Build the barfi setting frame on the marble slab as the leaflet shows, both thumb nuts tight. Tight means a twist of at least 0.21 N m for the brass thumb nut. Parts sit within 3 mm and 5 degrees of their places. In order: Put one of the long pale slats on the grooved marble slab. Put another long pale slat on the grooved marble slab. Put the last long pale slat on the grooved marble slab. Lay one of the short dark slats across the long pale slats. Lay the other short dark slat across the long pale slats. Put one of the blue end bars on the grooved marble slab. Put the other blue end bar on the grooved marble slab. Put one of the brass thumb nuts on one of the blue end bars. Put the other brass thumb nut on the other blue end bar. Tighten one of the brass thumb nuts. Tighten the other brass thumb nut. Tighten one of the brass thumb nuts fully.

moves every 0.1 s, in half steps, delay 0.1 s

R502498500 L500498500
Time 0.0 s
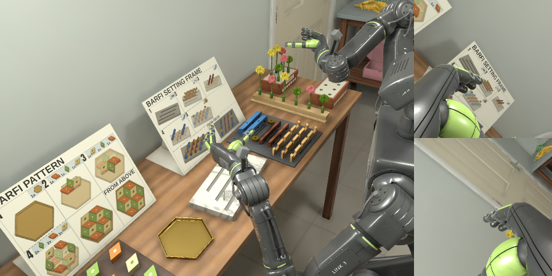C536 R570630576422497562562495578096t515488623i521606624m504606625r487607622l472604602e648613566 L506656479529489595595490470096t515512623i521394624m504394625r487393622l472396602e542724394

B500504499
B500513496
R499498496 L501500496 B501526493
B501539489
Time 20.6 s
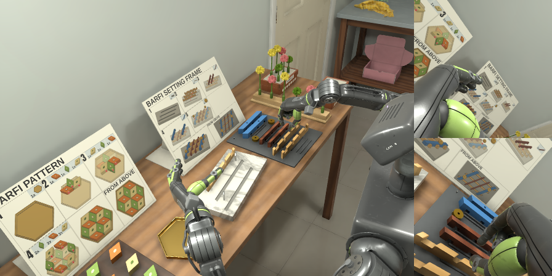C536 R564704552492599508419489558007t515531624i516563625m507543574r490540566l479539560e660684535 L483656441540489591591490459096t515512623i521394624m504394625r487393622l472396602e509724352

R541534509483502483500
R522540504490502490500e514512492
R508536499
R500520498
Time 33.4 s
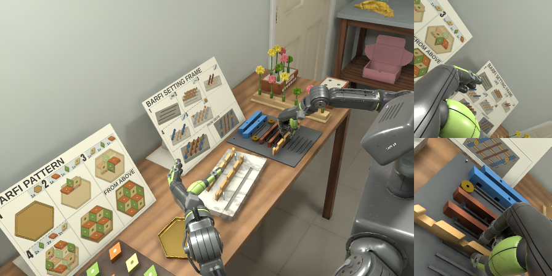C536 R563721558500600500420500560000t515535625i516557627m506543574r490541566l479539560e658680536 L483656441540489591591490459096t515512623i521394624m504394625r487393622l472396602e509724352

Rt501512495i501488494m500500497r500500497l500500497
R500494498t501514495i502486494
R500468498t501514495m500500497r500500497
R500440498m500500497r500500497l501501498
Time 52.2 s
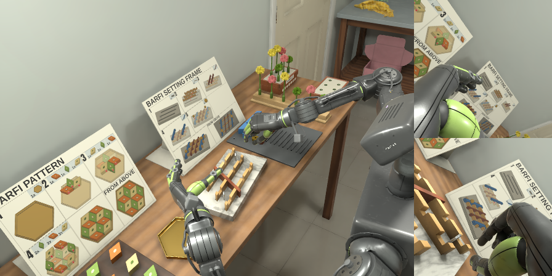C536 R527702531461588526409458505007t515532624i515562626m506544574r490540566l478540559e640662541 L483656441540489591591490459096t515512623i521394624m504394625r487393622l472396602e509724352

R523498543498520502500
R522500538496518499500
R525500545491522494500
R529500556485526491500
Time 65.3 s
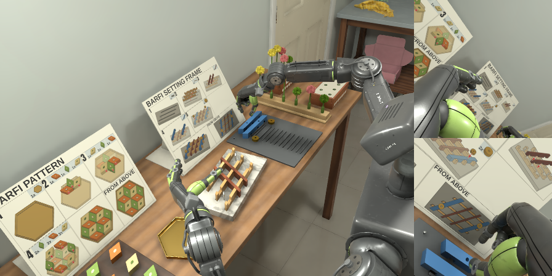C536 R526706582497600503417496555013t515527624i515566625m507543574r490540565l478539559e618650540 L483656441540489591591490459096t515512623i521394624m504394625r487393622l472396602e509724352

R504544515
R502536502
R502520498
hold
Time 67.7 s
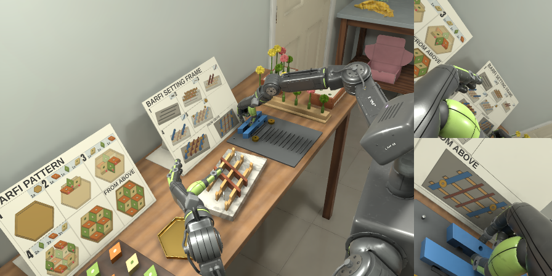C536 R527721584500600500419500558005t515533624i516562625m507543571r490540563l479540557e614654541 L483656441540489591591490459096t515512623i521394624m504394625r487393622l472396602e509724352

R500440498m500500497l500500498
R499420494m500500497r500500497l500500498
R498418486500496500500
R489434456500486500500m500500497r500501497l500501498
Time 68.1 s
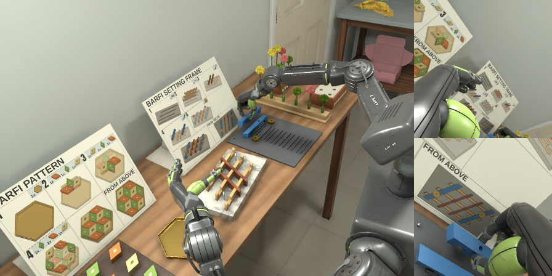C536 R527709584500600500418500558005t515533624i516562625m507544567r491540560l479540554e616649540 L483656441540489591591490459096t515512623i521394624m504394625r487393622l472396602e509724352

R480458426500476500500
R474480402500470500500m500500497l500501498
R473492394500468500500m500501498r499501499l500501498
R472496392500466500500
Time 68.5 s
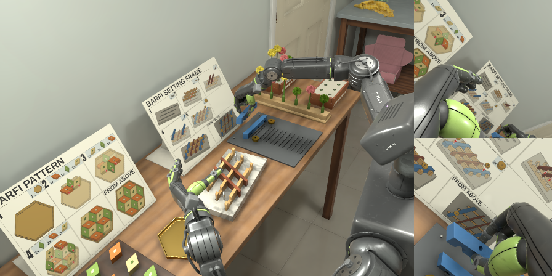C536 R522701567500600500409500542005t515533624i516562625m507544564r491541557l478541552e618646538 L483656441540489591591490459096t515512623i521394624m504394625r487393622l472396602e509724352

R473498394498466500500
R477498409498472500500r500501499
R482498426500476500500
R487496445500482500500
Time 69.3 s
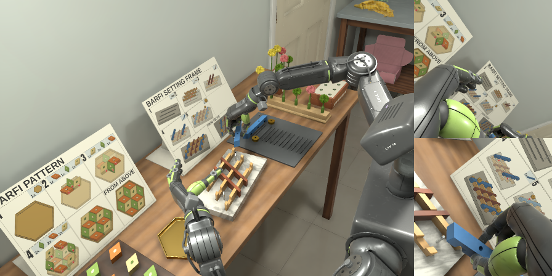C536 R514701535500600500400500508005t515533624i516562625m507545563r490542556l478542551e612643536 L483656441540489591591490459096t515512623i521394624m504394625r487393622l472396602e509724352

R483498424500476500500
R486496439500480502500
R488498451500484502500
R488498453498486500500
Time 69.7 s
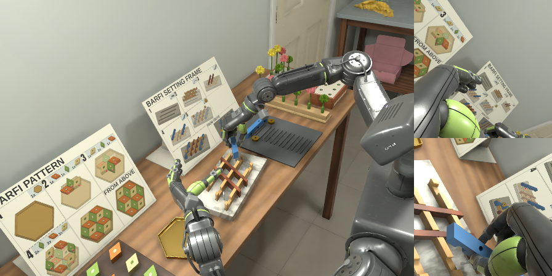C536 R510701521500600500400500492005t515533624i516562625m507545563r490542556l478542551e607642535 L483656441540489591591490459096t515512623i521394624m504394625r487393622l472396602e509724352

R486498441500482500500
R481498422502474500500
R476496403504470503500
R473498394506468503500
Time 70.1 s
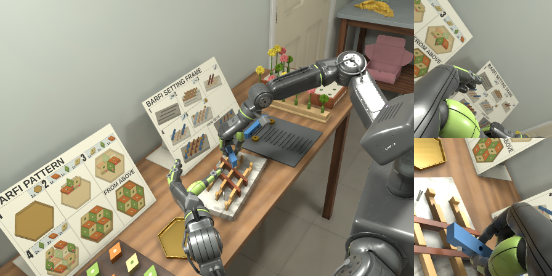C536 R506701506500600501403500476005t515533624i516562625m507545563r490542556l478542551e599640532 L483656441540489591591490459096t515512623i521394624m504394625r487393622l472396602e509724352

R473498394506466503500
R478498405506470503500e446514485
R483498422504476503500e450556506
R489500445502482502500e459576515
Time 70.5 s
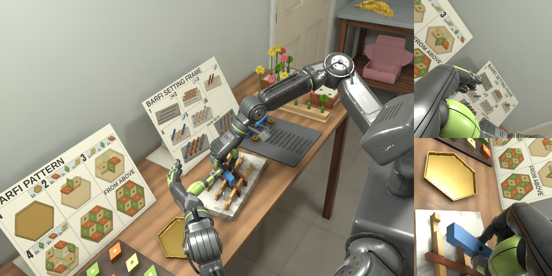C536 R500701485497600506411500454005t515533624i516562625m507545563r490542556l478542551e588644529 L482656440540489591591490459096t515512623i521394624m504394625r487393622l472396602e509724352

R496502475502490502500e478550510
hold
hold
hold
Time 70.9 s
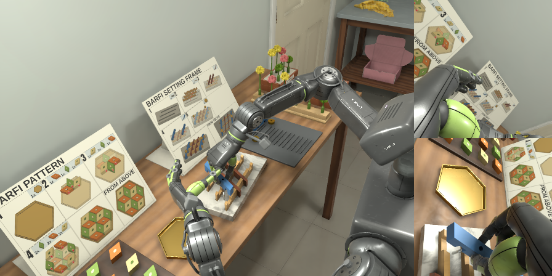C536 R499702480496600506414500448005t515533624i516562625m507545563r490542556l478542551e585650530 L482656441540489591591490459096t515512623i521394624m504394625r487393622l472396602e509724352

hold
hold
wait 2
R504498503
hold
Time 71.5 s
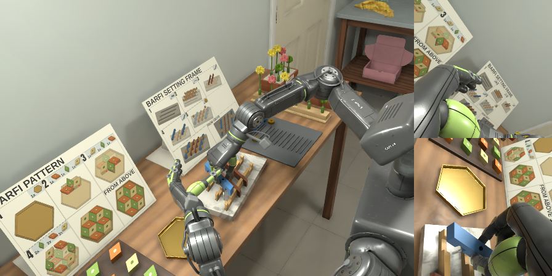C536 R499702480496600506414500448005t515533624i516562625m507545563r490542556l478542551e585650530 L482656440540489591591490459096t515512623i521394624m504394625r487393622l472396602e509724352

R504498501
hold
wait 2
R506498501500502500500 B501500502
R511498506 B502500505
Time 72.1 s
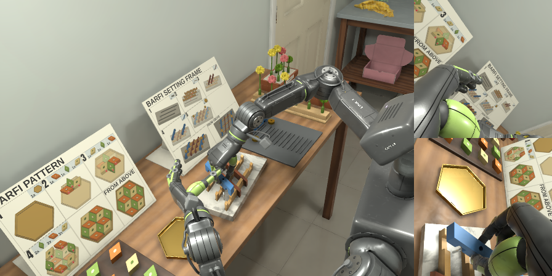C536 R499702480496600506414500449005t515533624i516562625m507545563r490542556l478542551e585650530 L482656440540489591591490459096t515512623i521394624m504394625r487393622l472396602e509724352

R517498509500504500500 B504499509
R522498512500506500500 B505499512
R526498515500506500500 B506498516
R530498517500508500500 B507498518
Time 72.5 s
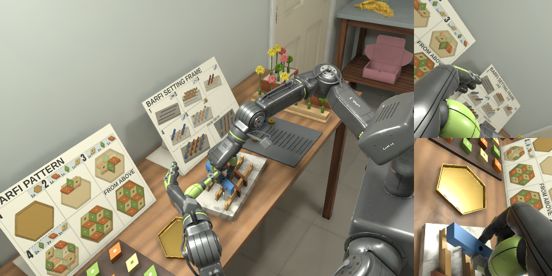C536 R500702480496600506414500449005t515533624i516562625m507545563r490542556l478542551e584649533 L480656437536489593592490463096t515512623i521394624m504394625r487393622l472396602e510724350

R533496518500508500500 B508498520
R535496518500508500500 B509499521
R535498518500508500500 B509498522
R535498518500508500500 B509498521
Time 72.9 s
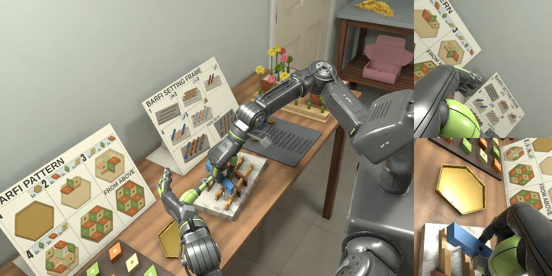C536 R500702480496600506414499449005t515533624i516562625m507545563r490542556l478542551e581648538 L476656432530489595594490468096t515512623i521394624m504394625r487393622l472396602e511724346

R533498518500508500500 B508498520
R530498515500508498500e526504513 B507499518
R526498513502506498500e522508512 B506499516
R521496510502504500500e519504509 B505499513
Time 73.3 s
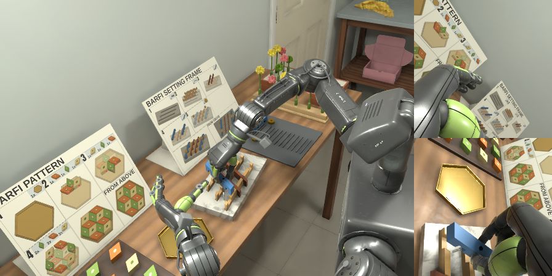C536 R499702480496600506414500449005t515533624i516562625m507545563r490542556l478542551e578649541 L472656427525489596596490474096t515512623i521394624m504394625r487393622l472396602e512724343

R515496509500504500500 B504499510
R511498506 B503499505
hold
hold
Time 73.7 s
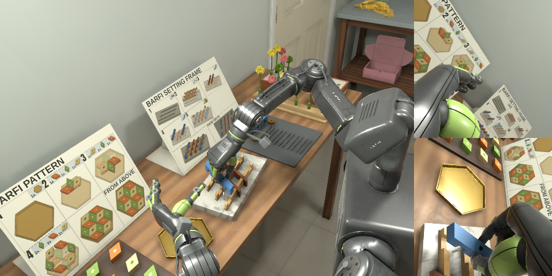C536 R499702481496600506414500449005t515533624i516562625m507545563r490542556l478542551e576649543 L471656425523489597596490476096t515512623i521394624m504394625r487393622l472396602e512724342

hold
R502506490502496500500
R501514482502494500500e489490492
R500514486502494500500e491486490
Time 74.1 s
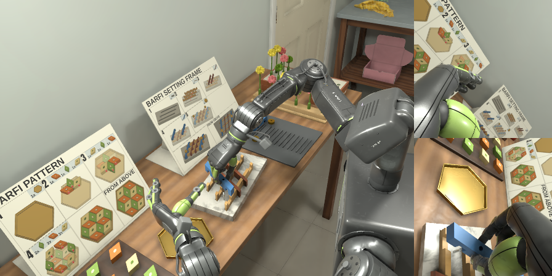C536 R499704479496600507415501447005t515533624i516562625m507545563r490542556l478542551e575649542 L471656425523489597596490476096t515512623i521394624m504394625r487393622l472396602e512724343

R501508494e497488493
R502506498500500500500e501490496
R504506501e501490496
R502508500e499490496
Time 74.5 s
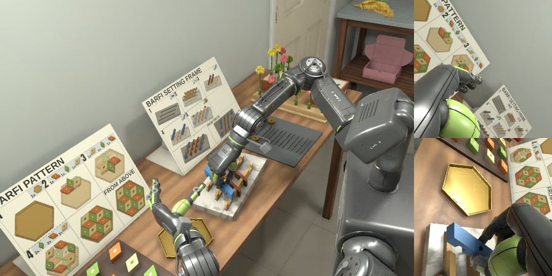C536 R499706478496600507416501446005t515533624i516562625m507545563r490542556l478542551e575646541 L471656425523489597596490475096t515512623i521394624m504394625r487393622l472396602e512724343

R500508500e499490496
R502510500e499492496
R502512498e499492496
R502514498e497492493
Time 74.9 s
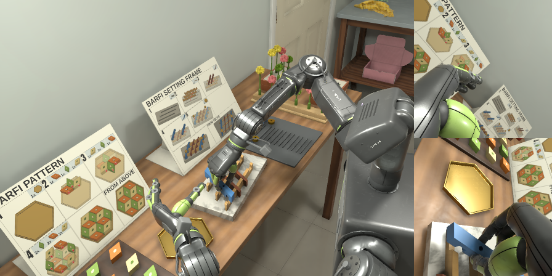C536 R499708478496600507416501446005t515534624i516562625m507545563r490542556l478542551e575644540 L471656425523489597596490476096t515512623i521394624m504394625r487393622l472396602e512724343

R502514500e497492493
R502508500t502510497r500501500
hold
hold
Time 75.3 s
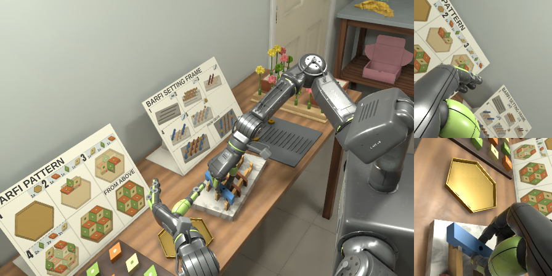C536 R499711478496600507416501446005t516534624i516562625m507545563r490543556l478542551e574643539 L471656425523489597596490476096t515512623i521394624m504394625r487393622l472396602e512724343

hold
R502506500
R502514500
R502516498
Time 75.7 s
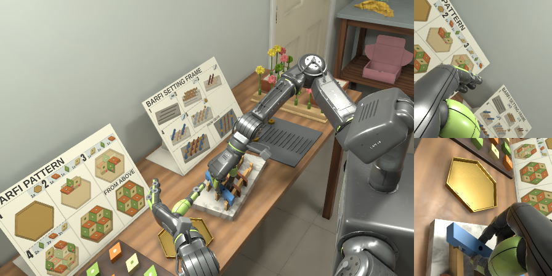C536 R499712478496600507416501446005t516533624i516562625m507545563r490543556l478542551e574644539 L471656425523489597596490476096t515512623i521394624m504394625r487393622l472396602e512724343

R502516498
R502516500
R504514501
hold
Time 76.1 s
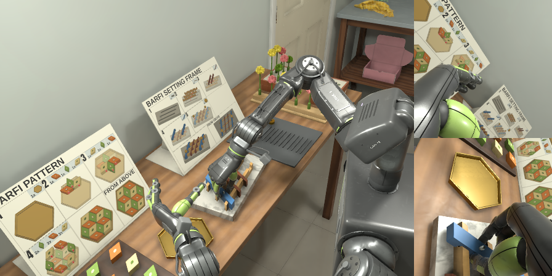C536 R499716478496600507416501446005t516534624i516562625m507545563r490543556l478542551e573645539 L471656425523489597596490476096t515512623i521394624m504394625r487393622l472396602e512724343

R502502498
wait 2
R502496500t501508498i501492498
Rt500503499i500497499
Rt500499500i500501500
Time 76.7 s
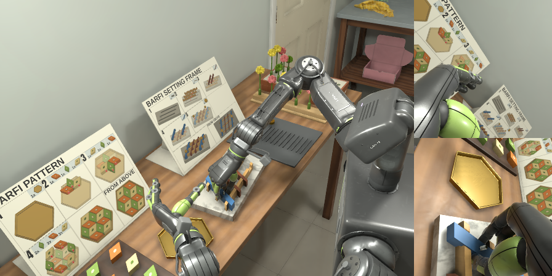C536 R499716478496600507416501446006t516533624i516563625m507545563r490543556l478542551e573645539 L471656425523489597596490476096t515512623i521394624m504394625r487393622l472396602e512724343

R502492500t500498500i500502500
R502470500
R504448503500502502500
R509442518500506510500t500498500m500500501r500500501l500500501
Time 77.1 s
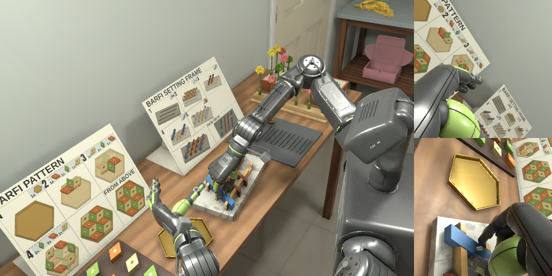C536 R499711478496600507416500446008t515531624i516565625m507545563r490543556l478542551e575643539 L471656425523489597596490476096t515512623i521394624m504394625r487393622l472396602e512724343

R518450538501512518500t500497500m500499505r500498503l500498504
R523470557500518522500i500501500m499500506l500499503e574520533
R526488563500522526500t500497500m499500506r500498506l501498505e579538538
R527496566501522531500m500498504r500499505l500500503e581552536
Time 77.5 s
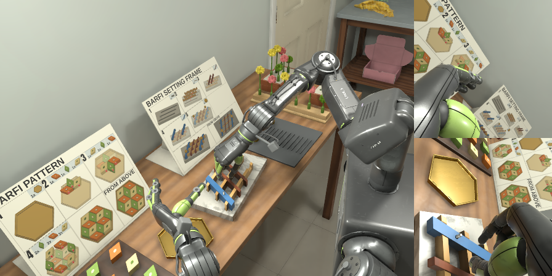C536 R503704489481598508411486457012t515528624i516566625m506544569r490541560l478540554e590646545 L471656425523489597596490475096t515512623i521394624m504394625r487393622l472396602e512724343

R528494564501522531500i499500501m500499504l500500503e584560533
R528494564501524529500m500499503r500500502l500500502
R529496568502524527500r500500502
R528496572501524520500t500500501m500501502r500500502
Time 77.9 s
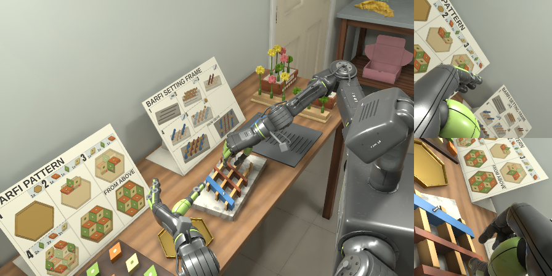C536 R508703504462591514410466472012t515527624i515566626m506542572r490540564l478540558e608660551 L471656425523489597596490475096t515512623i521394624m504394625r487393622l472396602e512724343

R527496569500526514500r500500502l500500501
R521496556501522508500
R515496543501516504500
R515498541500514502500l501499501
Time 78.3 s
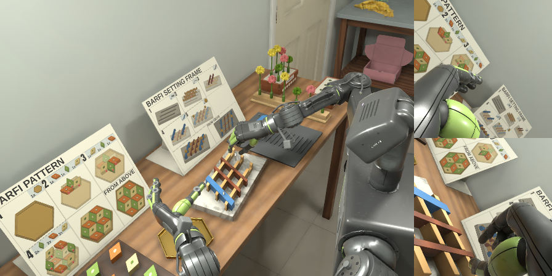C536 R512702517457588520410459487013t515527625i515566626m506543574r490540566l478540559e620670551 L471656425523489597596490476096t515512623i521394624m504394625r487393622l472396602e512724343

R516498547500518500500
R520498560498522500500
R523498567498524502500
R522498563498522502500
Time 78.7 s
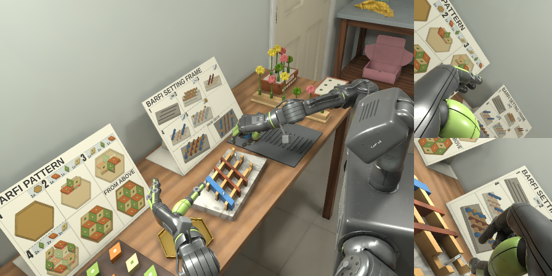C536 R516702530460588525409458502013t515527625i515566626m506543574r490540566l479539560e627678550 L471656425523489597596490475096t515512623i521394624m504394625r487393622l472396602e512724343

R518498550500518500500
R513498541500516500500
R513498541498516500500
R517500554492520497500
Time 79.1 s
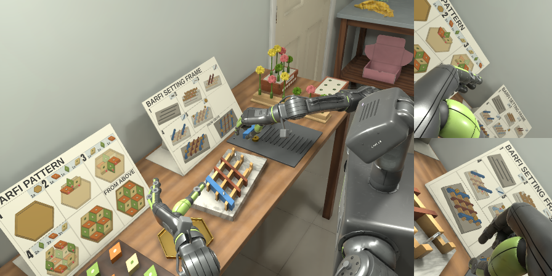C536 R520703540463589528410458514013t515527625i515566626m506543574r490540566l479539560e631682548 L471656425523489597596490476096t515512623i521394624m504394625r487393622l472396602e512724343

R521500568487526492500
R522500573484526487500e502492500
R521500568480524484500
R517500564479524482500
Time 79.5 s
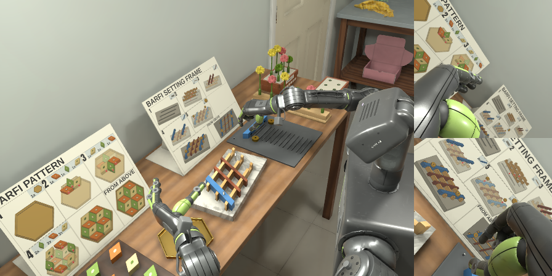C536 R525704555476594523411469535013t515527625i515566626m506543574r490540566l479539560e631682548 L471656426523489597596490476096t515512623i521394624m504394625r487393622l472396602e512724343

R516498564479522482500
R516500562479522482500
R518502562477522482500
R517510558479520482500
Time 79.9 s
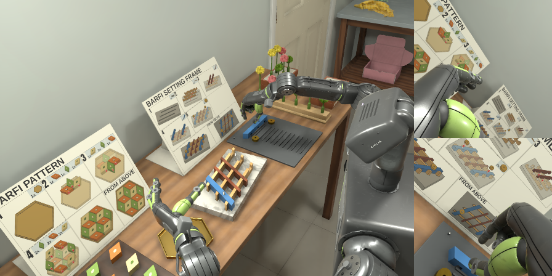C536 R529705570494600506417491554013t515527625i515566626m506543574r490540566l479539560e627677550 L471656426523489597596490476096t515512623i521394624m504394625r487393622l472396602e512724343

R514518551482518485500
R509528530490510490500
R505532509
R500520498
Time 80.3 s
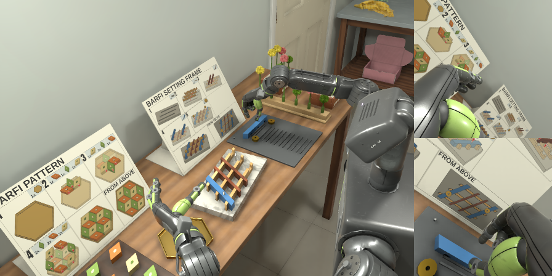C536 R531711576500600499420501560013t515527625i515566626m506543574r490540566l479539560e625675550 L471656426523489597596490476096t515512623i521394624m504394625r487393622l472396602e512724343

hold
hold
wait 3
R499496496
hold
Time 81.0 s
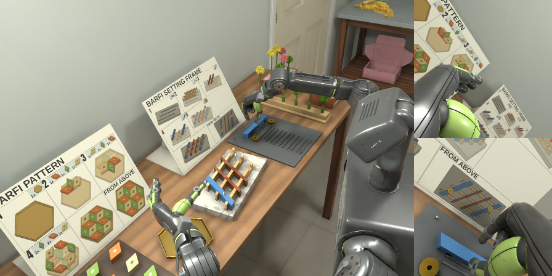C536 R531711576500600500420500560013t515527625i515566626m506543574r490540566l479539560e625675550 L471656426523489597596490476096t515512623i521394624m504394625r487393622l472396602e512724343

hold
R500498498
hold
R500500498
R501514496500502500500
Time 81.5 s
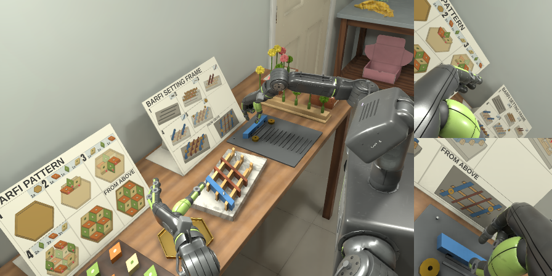C536 R531712576500600500420500560013t515527625i515566626m506543574r490540566l479539560e625675550 L471656426523489597596490476096t515512623i521394624m504394625r487393622l472396602e512724343

R503530496
R503534496
R501530496t500506500i501493500
R500524498
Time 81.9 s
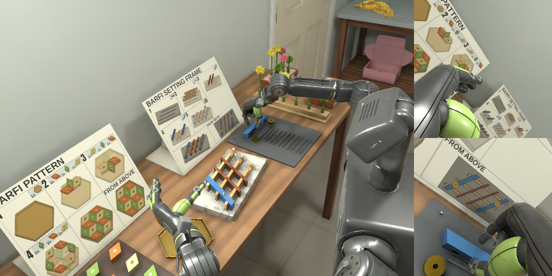C536 R531719575500600500420500560011t515528625i515565626m506543574r490540566l479539560e626677550 L471656426523489597596490476096t515512623i521394624m504394625r487393622l472396602e512724343

R500518498t500506500i501493500
R502510498t500503499i500496499
Rt500507497i501492497m500500499r500500499l500500499
Rt501512496i502487495m500500497r500500497l500500497
